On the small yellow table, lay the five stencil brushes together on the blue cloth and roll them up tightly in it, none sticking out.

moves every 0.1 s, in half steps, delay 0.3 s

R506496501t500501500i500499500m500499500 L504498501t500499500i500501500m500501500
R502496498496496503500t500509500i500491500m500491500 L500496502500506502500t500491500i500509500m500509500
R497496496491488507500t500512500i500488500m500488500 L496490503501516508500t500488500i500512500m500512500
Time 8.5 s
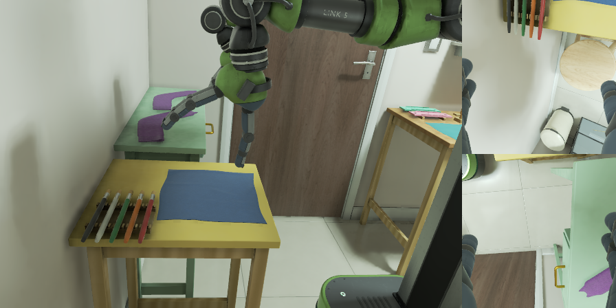C524 R507567512500600500400500492126t500425646i512574647m488574647e571481510 L494556387452588496588548507126t500575645i512426647m488426647e592493395

R489494490484474514500t500511499i500489499m500489499 L491482507502534514500t500489500i500511500m500511500
R482488485475458523500t500510499i500490499m500490499 L487474510501552522500t500489500i500511500m500511500
R480480481470444530500t500511500i500489500m500489500 L488466515498570528500t500489500i500511500m500511500
R485474480467432534500t500512500i500488500m500488500 L492458517495582534500t500489500i500511500m500511500
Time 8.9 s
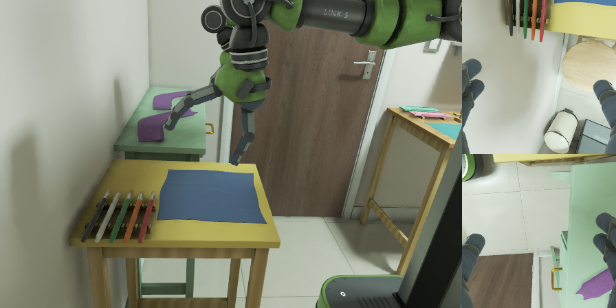C524 R506567511498600497401498488111t500435646i512563647m488563647e572482510 L494555387450587499587550503112t500565646i512436647m488436647e593494395

R495464479469424536500t500512500i500488500m500488500 L501456520491590533500t500489500i500511500m500511500
R507458479473420535500t500512500i500488500m500488500 L509454521486594532500t500489500i500511500m500511500
R521452479479416536500t500512500i500488500m500488500 L521456525478594531500t500489500i500511500m500511500
R533450480483414534500t500512500i500488500m500488500 L529458526474596531500t500489500i500511500m500511500
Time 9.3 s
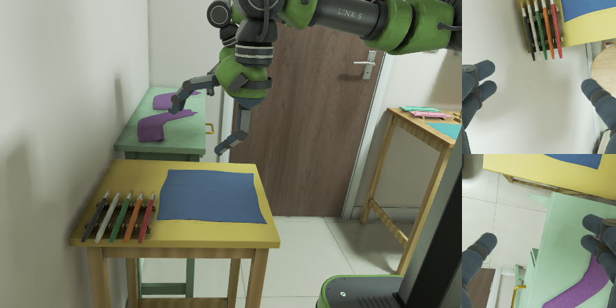C524 R502564508486596477411478459084t500449645i512550647m488550647e579490511 L491550390441578520572562470086t500552646i512449647m488449647e597497394

R547446480490412531500t500512500i500488500m500488500 L537460527468596528500t500489500i500512500m500512500
R559444482494410529500t500512500i500488500m500488500 L545464528462596525500t500488500i500512500m500512500
R569442481500408528500t500512500i500488500m500488500 L550468531458596525500t500488500i500512500m500512500
R577442482506406527500t500502500i500499500m500499500 L552470531454596524500t500495499i500504499m500504499
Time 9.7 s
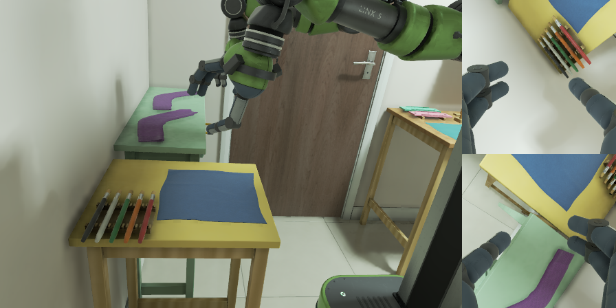C524 R504557504483590460440458432059t500462646i512537647m488537647e591500512 L493543394444572541539567437062t500540646i512461647m488461647e603502393

R585440481512404528500t500510497i500492498m500492498 L554472532448596523500t500484495i500512497m500512497
R591440480517402526500t500504500i500496500m500496500 L554472532442596523500t500497499i500502499m500502499
R598438479521402525500t500504500 L554472534439596522500t500487496i500510498m500510498
R602436479527400524500t500503500i500497500m500497500 L552472535435596521500t500503502i500500501m500500501
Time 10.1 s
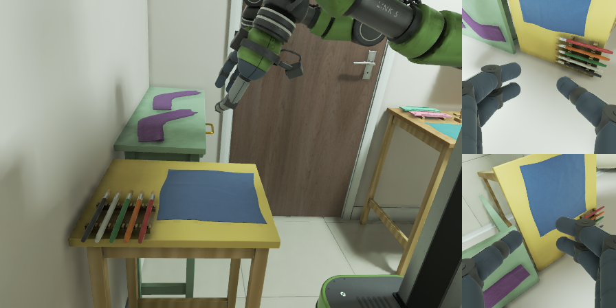C524 R516547501493587452496452413035t500474645i512526647m488526647e603507511 L502537400461577551482548414036t500527645i512474646m488474646e610506395

R606432480533400523500t500516494i500487496m500487496 L548466535430594523500t500495499i500505499m500505499
R608430480537398523500t500504499i500496499m500496499 L544462534428592523500t500506503i500497502m500497502
R604428480539400523500t500495502i500502501m500502501 L540456534426586524500
R599426481541404524500 L534452531428580525500i500497501m500497501
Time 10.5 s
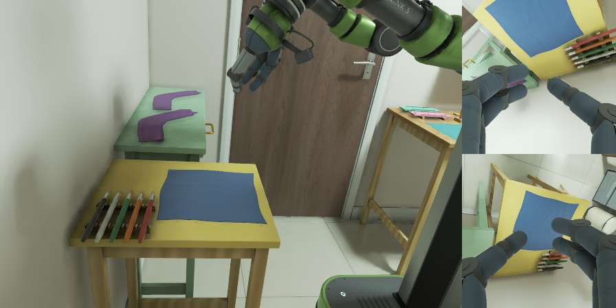C524 R532537497504593463551466421022t500481645i512520646m488520646e616513509 L511533405476589539432514428021t500518644i512480645m488480645e617510398

R583434485536420521500 L527454528437566522500
R564446488530438516500 L517460521451550518500t500501500
R541464493519460511500 L510472513468532512500
R521482497509478505500 L505486505483516506500
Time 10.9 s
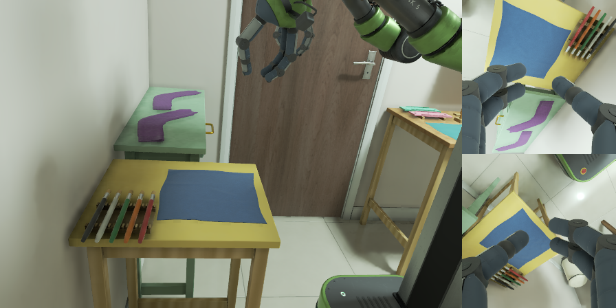C524 R547526495506599485587488452020t500481645i512518646m488518646e631517507 L516527410477596514408483464027t500522646i512479647m488479647e624512402

hold
hold
L502498500
hold
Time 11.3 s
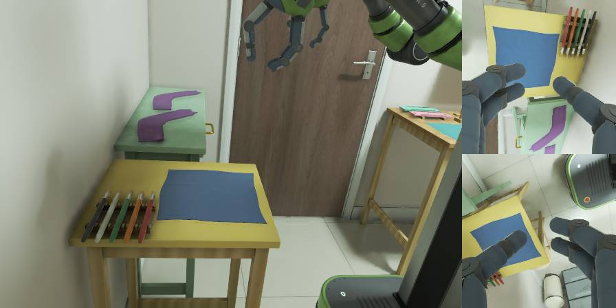C524 R555519494500600500598500478023t500479645i512519646m488519646e637518508 L518522412471596498405470491028t500523646i512478646m488478646e627514404

hold
hold
R504498499 L504498501
R506498499 L504498501
hold
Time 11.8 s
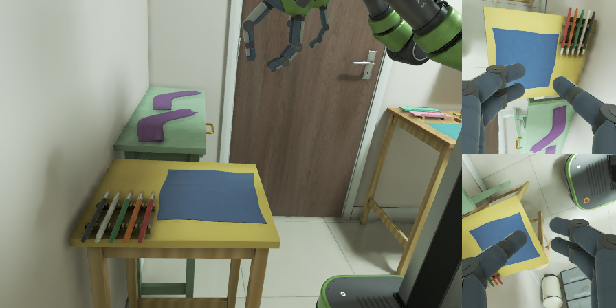C524 R555519494500600500598500479023t500479645i512519646m488519646e638518508 L518522412471596497405470492028t500523646i512478646m488478646e627514404

hold
hold
hold
B501500500
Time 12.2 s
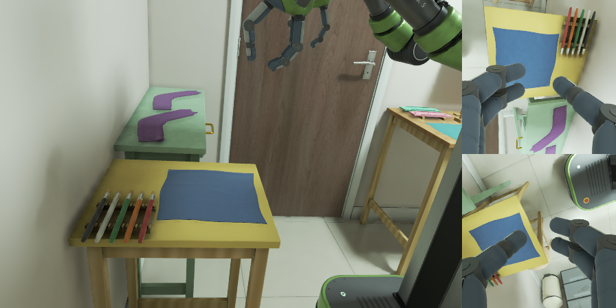C524 R556519494500600500598500478023t500479645i512519646m488519646e638518508 L518522412471596497405470492028t500523646i512478646m488478646e627514404

B507502499
B518504498
L498500498 B531507497
B540508496
B545510495
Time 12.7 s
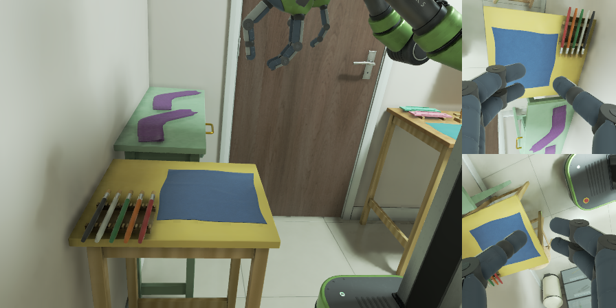C524 R555519493499600500598500478023t500479645i512519646m488519646e637518507 L517521412470595497405470492028t500523646i512478646m488478646e626514404

B547510494
B545510494
B539508495
B530506497
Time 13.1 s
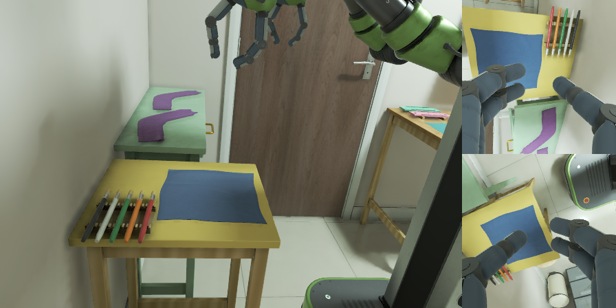C524 R537519489500600500597500477023t500479645i512519646m488519646e622518503 L498522408471596498405471493028t500523646i512478646m488478646e610514400

B519504498
B508502499
hold
hold
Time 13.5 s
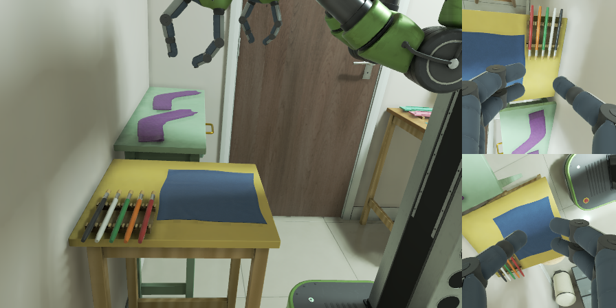C524 R521519486500600500597500476023t500479645i512519646m488519646e606518499 L481522406471596498405471494028t500523646i512478646m488478646e592514395

hold
hold
hold
hold
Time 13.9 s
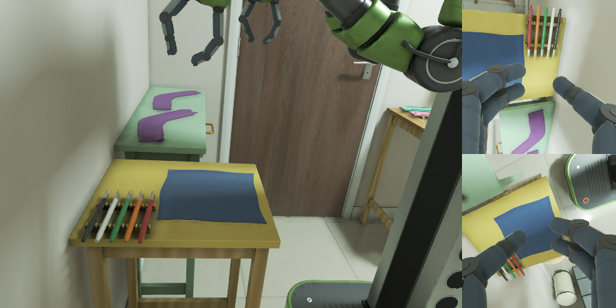C524 R522519486500600500597500476023t500479645i512519646m488519646e604518498 L482521406470595498405470494028t500523646i512478646m488478646e590514395

hold
hold
hold
hold
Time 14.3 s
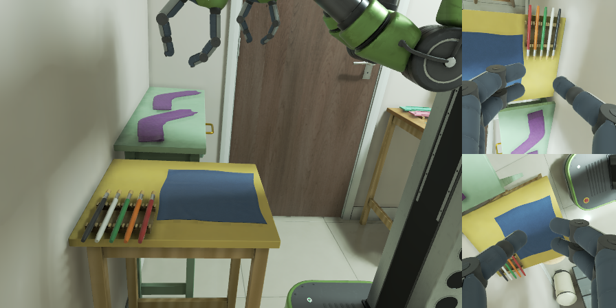C524 R520519486500600500597500476023t500479645i512519646m488519646e603518498 L481522406471596498405471494028t500523646i512478646m488478646e590514395

hold
hold
hold
R502504500 L502502500
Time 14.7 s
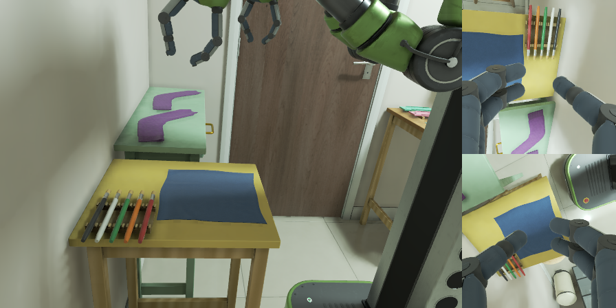C524 R521519486500600500597500476023t500479645i512519646m488519646e604518498 L481522406470596498405470494028t500523646i512478646m488478646e590514395

R504510500e498512500 L504510500e498512500
R504522500e498524500 L504522500e498524500
R504532500e496536500 L504534500e498536500
R502542500e496544500 L502542500e498544500
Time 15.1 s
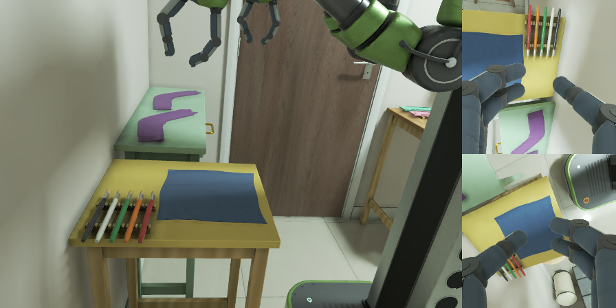C524 R521519486500600500597500476023t500479645i512519646m488519646e604518498 L481522406471596498405471494028t500523646i512478646m488478646e590514395

R502552498e500550500 L502552500e500550500
R502562498e506554501 L502562498e502554498
R502562500e506554501 L502562498e502556498
R502560500e504554500 L502560498e502554500
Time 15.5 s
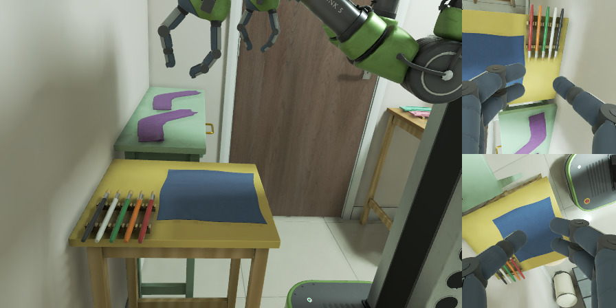C524 R521525486500600500597500476023t500479645i512519646m488519646e604523498 L481528406470596498405470494028t500523646i512478646m488478646e590519395

R502554500e498554500 L502552500e498554500
R502554500e500554500 L502554500e500554500
R502552500e498554500 L502552500e498554500
R502554500e498554500 L502554500e500554500
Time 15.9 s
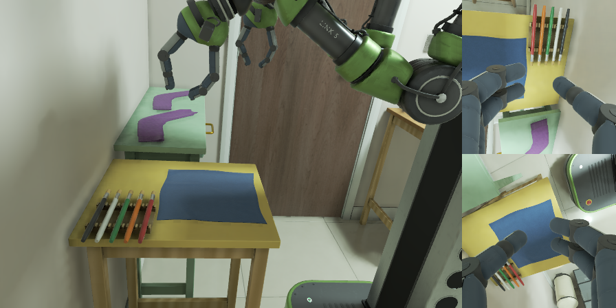C524 R521536486500600500597500476023t500479645i512519646m488519646e605532498 L481538406471596498405470494028t500523646i512478646m488478646e591528395

R502552500e498554500 L504550500e498554500
R502554500e498554500 L504552500e498554500
R502552500e498554500 L502550500e498554500
R502550500e496554500 L502552500e498554500
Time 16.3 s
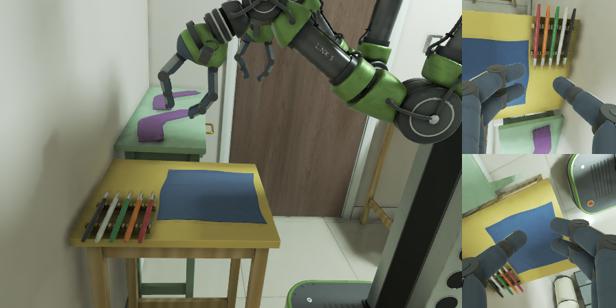C524 R521544486500600500597500476023t500479645i512519646m488519646e605540498 L481546406471596498405470494028t500523646i512478646m488478646e591537395

R502552498e498554500 L502552500e498554500
R502552498e498554500 L502552500e498554500
R502554498e500554500 L502554500e498554500
R502552500e498554500 L502552500e498554500
